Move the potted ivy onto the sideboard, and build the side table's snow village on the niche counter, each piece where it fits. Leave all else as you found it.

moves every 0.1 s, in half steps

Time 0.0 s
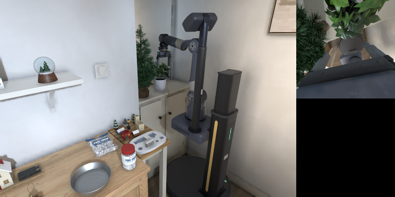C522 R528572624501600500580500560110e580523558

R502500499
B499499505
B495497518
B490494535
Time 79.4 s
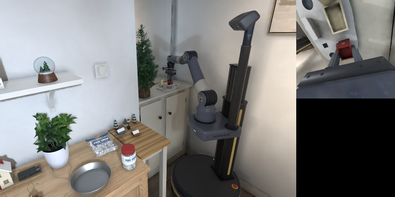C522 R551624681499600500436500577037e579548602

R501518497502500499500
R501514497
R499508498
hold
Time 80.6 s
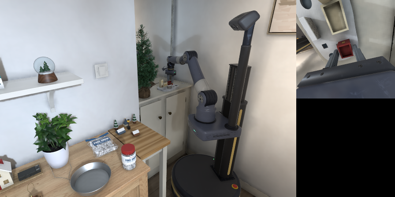C522 R551623681500600500436499577047e579548602

R498450488500502500500
R493454475500506500500
R487458450502510499500
R484464425502516499500
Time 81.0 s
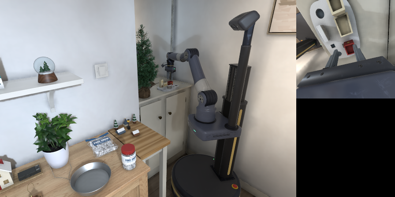C522 R549614673500600501440499580047e580543596

R486470407502520499500
R488478398502520499500
R493486394501520497500
R498494392499520498500
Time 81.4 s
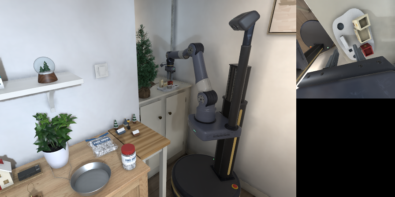C522 R546610652501600503453498588047e583532579

R505500392500520500500
R507506394502520499500
R505510394502520499500
R501514396503522501500
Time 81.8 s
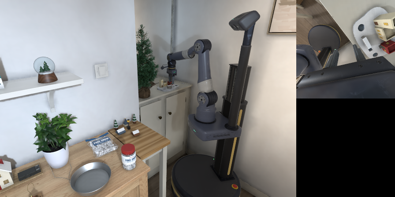C522 R547611631502600504465497594047e590525561

R496518399503522501500
R492522399501524502500
R484522400501526502500
R476522402503528503503
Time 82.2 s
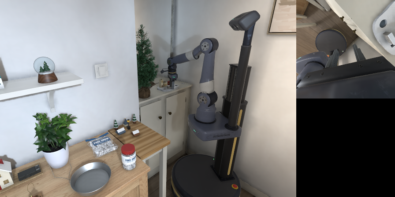C522 R545616607502600507486493599047e597523548

R466522404503530503500
R459522406502532506500
R448516412503530508500
R440512415503530508500
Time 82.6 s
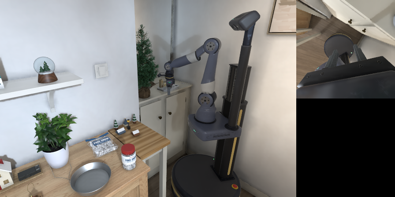C522 R535620586500599511509489599050e600522543

R437510418501532508500
R431510418501532508500
R426508422499532509500
R424504427500532511500
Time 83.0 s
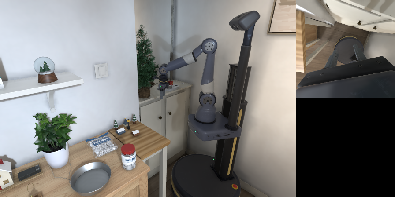C522 R522622571498599512531489595050e595523544

R417504432500532511500
R411504434499530509500
R407506441499528509500
R407508448499528509500
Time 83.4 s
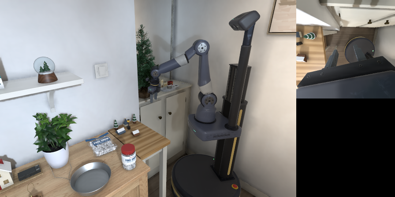C522 R502624555494599515554491584050e582525544

R405510453497528510500
R401514454497526510500
R406520455499524509500
R409524453499524509500
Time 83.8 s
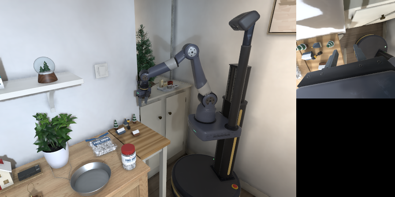C522 R481628545491598515570495571050e565530541

R416528453498524507500
R427532456498522507500
R450532467498514507500
R472528480499508504500
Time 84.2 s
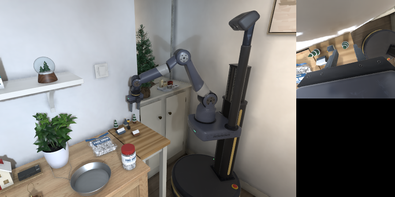C522 R468634536489598516579499561050e551538536

R487516494499504503500
hold
R501498502
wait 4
R503500503
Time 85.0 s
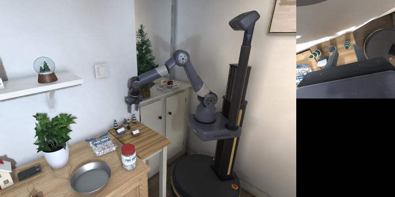C522 R467636536488598516580500560050e549539536

hold
hold
hold
R503516501
R503538503503500501500
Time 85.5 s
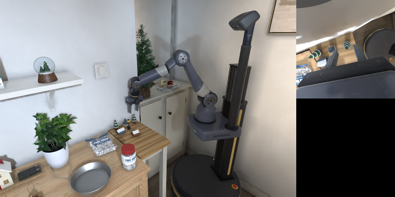C522 R467637536488598516580500560050e548540536

R503556503
R503560501
R502554499
R502544499
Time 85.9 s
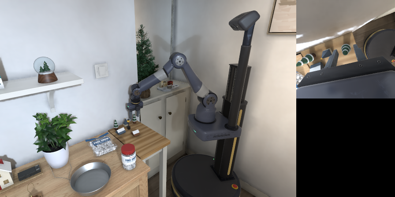C522 R467650536488598517580499560050e544544535

R501532502
R501522502
R503512501
hold
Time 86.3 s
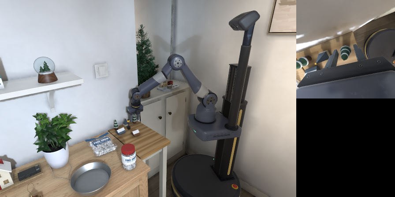C522 R467655536488598517580499560050e541546534

hold
R500498500498500501460
R500498500498500501460
R503498501500500500460
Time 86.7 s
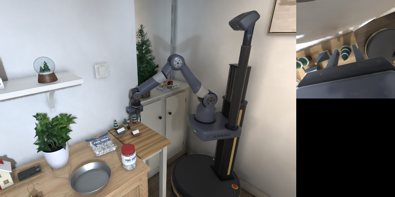C522 R467655536488598516580500560040e541546535

R503498501500500500460
hold
hold
R503496501
R503482501
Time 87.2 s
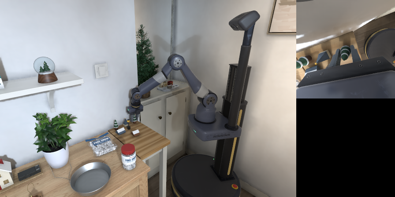C522 R467655536488598516580500560032e541546535

R503466501
R501448502
R501436502
R502434499
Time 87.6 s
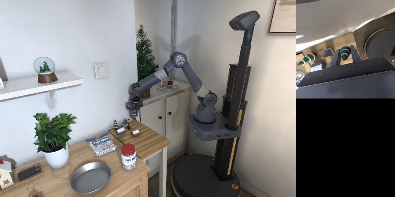C522 R467645536488598516580500560032e546542535

R503438501
R503452501
R503466501
R503484501
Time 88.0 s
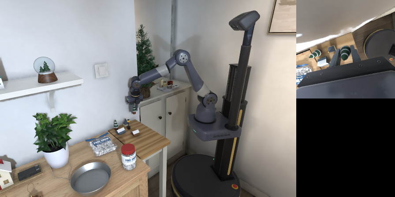C522 R467635536488598516580500560032e550539536

hold
hold
R512484509500496500500
R528472520499492498500
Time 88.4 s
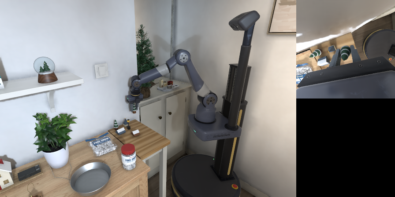C522 R468633537488598516579500561032e551538536

R555470536498484494500
R578478547497478492500
R592486550497474492500
R599492548497474492500
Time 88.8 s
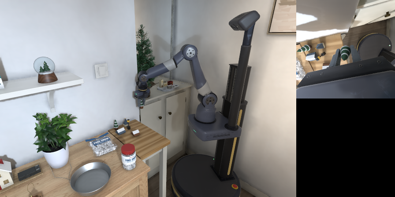C522 R483628546490599513569498572032e564530541

R601498545498474494500
R602502549498474494500
R598504555497474492500
R595506560497474492500
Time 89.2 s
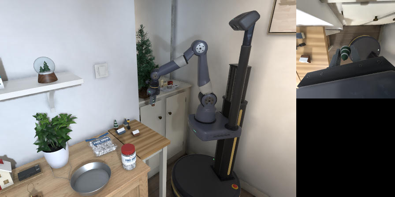C522 R505628556492599509553497585032e581525544

R589506566498476494500
R585502574497476497500
R576500577497476497500
R572498585497476497500
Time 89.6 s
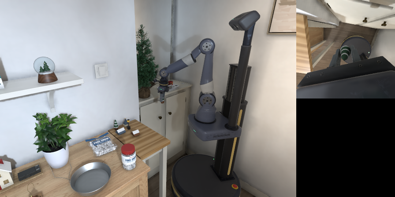C522 R523629571493600504537499593032e593523545

R565494589499478498500
R558490592500478500500
R551486597499478503500
R540480602499476504500
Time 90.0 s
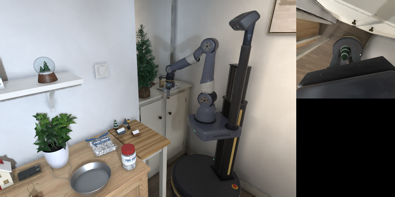C522 R536627591491600500520502598032e597523546

R521478603499478504500
R508476607499478504500
R492476609502478506500
R481476608503480508500
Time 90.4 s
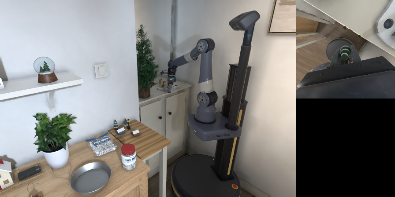C522 R539622614487599498503503600032e592524555

R475480609503482508500
R474484607502482506500
R480492598502482506500
R483498591503484508500
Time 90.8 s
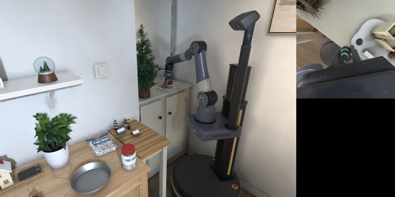C522 R534619637483598496489502599032e584529571

R490508567503488508500
R495512540501494504500
R500508517
hold
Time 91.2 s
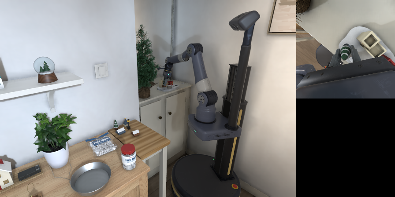C522 R533621647480598495483501599032e582533580

R500500500
hold
R499502498500498500500
R499510498
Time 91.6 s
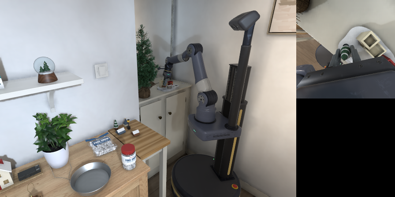C522 R533621647480598496483501598032e581533580

R497522499
R497524499
R499520498
R501518497
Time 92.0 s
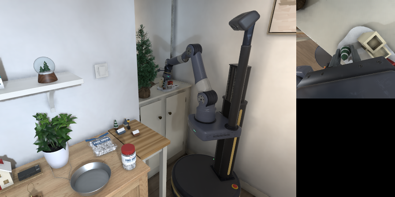C522 R532626647480598495482501598032e580534581

R501516497
hold
R500502500
hold
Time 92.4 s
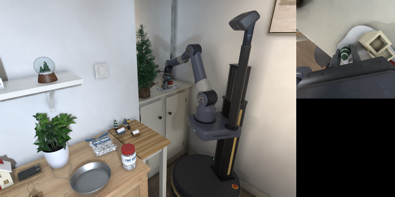C522 R532628647480598495482501598032e580534582

hold
hold
hold
R499500498
R499502496
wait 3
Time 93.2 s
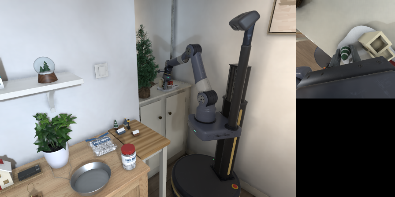C522 R532628647480598496482501598032e580534582

R499502498500500500512
hold
hold
hold
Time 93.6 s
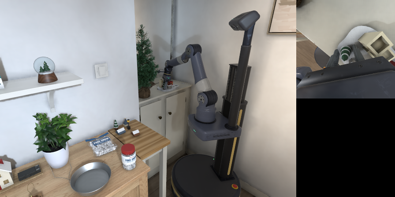C522 R532629647480598496482501598044e580534582

R502484499
R502458499
R501434497
R501422497
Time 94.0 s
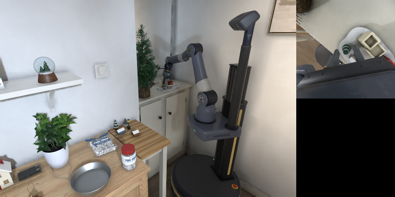C522 R532619647480598496482501598044e581533579

R500424494
R499442485500502500500
R499456462499506498500
R501470432499510496500
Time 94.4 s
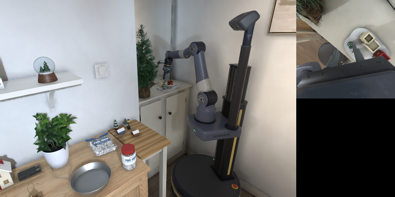C522 R532607641480598496485501599044e584529573

R504482409498514494500
R510494397498516494500
R515504393498514494500
R517512392498514494500
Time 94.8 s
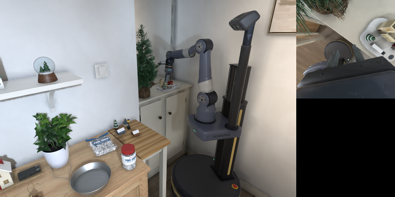C522 R534606619484599498497502600044e591524557

R513520394498516494500
R508524397500516494500
R498528399500518494488
R486530399501518496500
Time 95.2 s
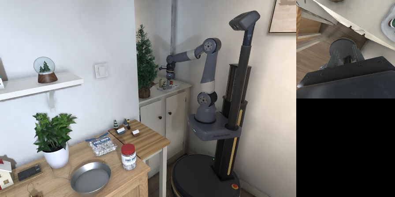C522 R535612596489599500510501599039e600522544

R474530401501518496500
R465530406501518497500
R454528406500518500500
R445524409500516500500
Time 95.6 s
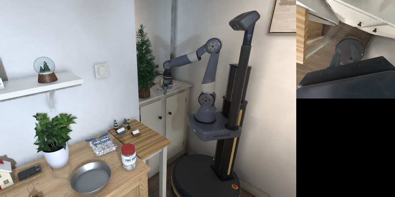C522 R526618575491600503523499597032e602522542

R438520416500514500500
R430516416501514502500
R425512420501514504500
R420510424499514504500
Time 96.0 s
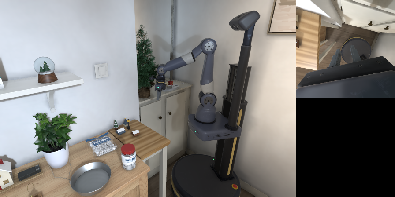C522 R512621557490599507534497594032e593523544

R413508429499512504500
R411506434499512504500
R410506436499512504500
R410508438499510504500
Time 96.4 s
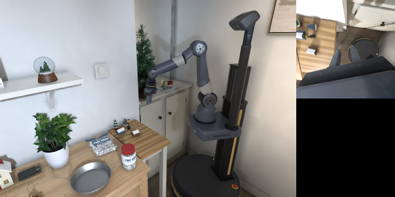C522 R493623543488599508542497591032e577526542

R409510441500508506500
R407512440500510506500
R410516436499510504500
R418522436499510504500
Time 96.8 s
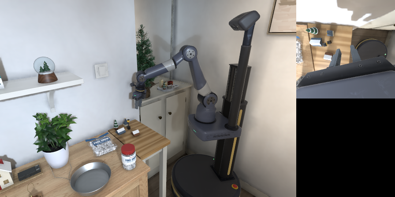C522 R473626529486599510549498587032e560532536

R422528434500508506500
R432532435500508506500
R450532448499508504500
R466532463
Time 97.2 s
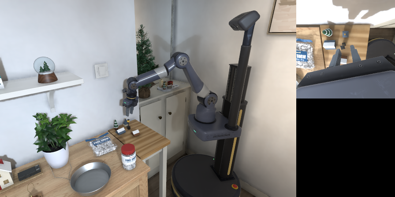C522 R460634516484598511554499584032e547542529

R483522481499502503500
R494510494
R500500500501500502500
hold
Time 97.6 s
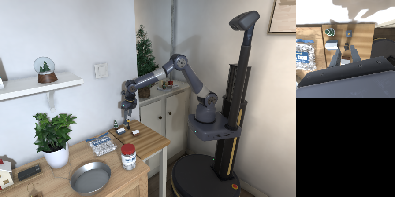C522 R458636514483598511555500584032e544544527

hold
R501516504
R499536504
R499540503
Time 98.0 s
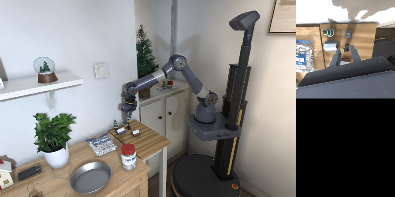C522 R458641515483598512555499584032e543546527

R503530501499500503500
R503514501
hold
hold
R503498501500500500469
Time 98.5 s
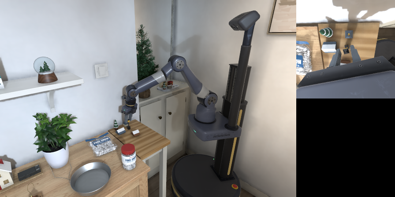C522 R458644515482598511555501584032e542547527

hold
hold
hold
R503496501
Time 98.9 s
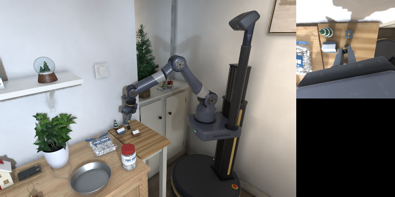C522 R458644515482598511555500584015e542547527

R503482501
R501466502
R501446502
R503436501
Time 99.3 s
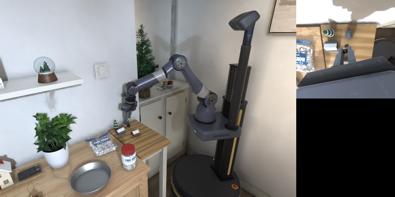C522 R458638515482598511555500584015e544545527

R503432501
R503440501
R503452501
R501468502
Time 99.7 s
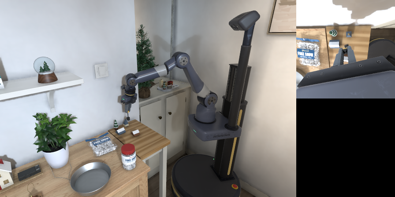C522 R458625515482598511555500584015e548541528

R501482502
hold
hold
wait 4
R503498503
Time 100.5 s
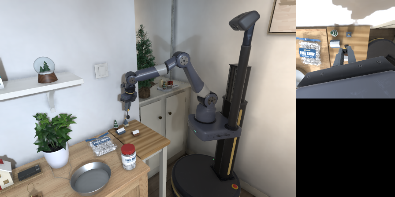C522 R458623515482598511555500584015e548541528

hold
hold
hold
R509482514500502500500
R519466529500506500500
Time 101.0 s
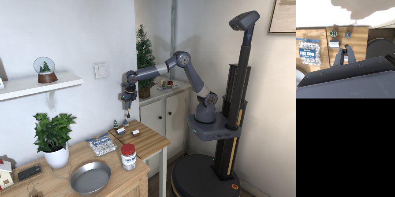C522 R459620517482598511556500583015e549540529

R534458549500512500500
R551460567499516498500
R566460579500518500500
R573466580500518500500
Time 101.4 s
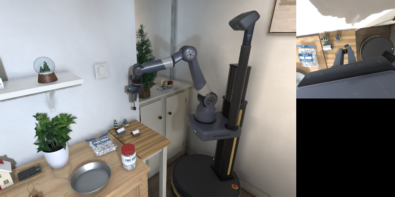C522 R471612531483598513565501576015e560533535

R578472578500520500500
R581478573499520498500
R586484569499520498500
R591488566499520498500
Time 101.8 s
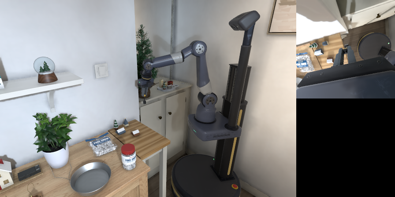C522 R489608547486598514576501565015e576526541

R595494564502522499500
R594498562502522499500
R596500562499524498500
R595502560499524498500
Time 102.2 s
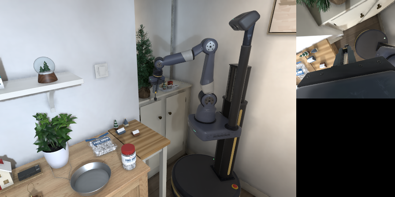C522 R509607560489598516586501552015e594523543

R592506563501526497500
R593506567501530497500
R590506570501532497500
R585504574501534497500
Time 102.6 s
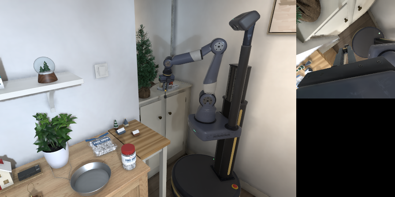C522 R527609573493598518594501534015e609523541

R575498580501536497500
R568492586501538497500
R560486591503538497500
R554480600502540495500
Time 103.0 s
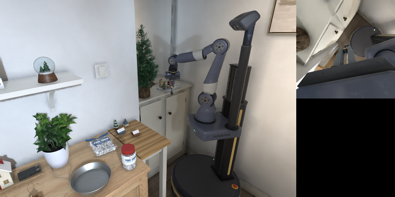C522 R542607590499598520600500507015e612523536

R547478602501538496500
R543476604501536496500
R541476604503538497500
R538476603503538497500
